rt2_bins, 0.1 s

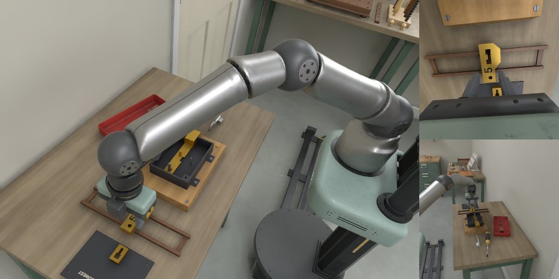R 504 504 48, 0 0 -100, -100 0 0, 39. Camera 268 756 665, 22 -66 -72, -90 -43 12

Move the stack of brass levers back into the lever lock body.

0 128 128 126 128 128 128 165
